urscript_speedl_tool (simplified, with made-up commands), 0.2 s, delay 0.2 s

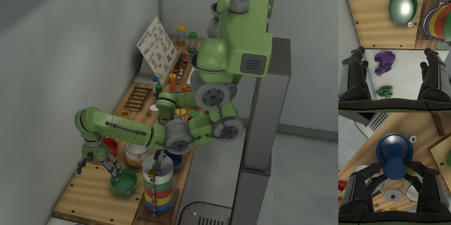R -17 1112 1119, 0 100 1, -79 0 -62, 40, tips 19 -27 146, 18 29 146, -18 30 146, -18 -29 146. L -265 973 846, -1 100 0, 97 1 -26, 126, tips 19 74 147, 18 -74 147, -18 -74 147, -18 74 147. Base. Camera 1224, 0 63 77, 100 1 0

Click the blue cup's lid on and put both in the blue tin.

right: speedl(in_tool([0.005, -0.001, 0.006, 0.00, 0.00, 0.00]), a=5)
right: rq_move(205)
right: set_thumb([0.000, 0.000, 0.000])
right: set_index([0.000, 0.000, 0.000])
right: set_middle([0.000, 0.000, 0.000])
right: set_ring([0.000, 0.000, 0.000])
left: speedl(in_tool([0.000, 0.000, 0.000, 0.00, 0.00, 0.00]), a=5)
left: rq_move(0)
left: set_thumb([0.000, 0.000, 0.000])
left: set_index([0.000, 0.000, 0.000])
left: set_middle([0.000, 0.000, 0.000])
left: set_ring([0.000, 0.000, 0.000])
set_base([0.000, 0.000, 0.00])
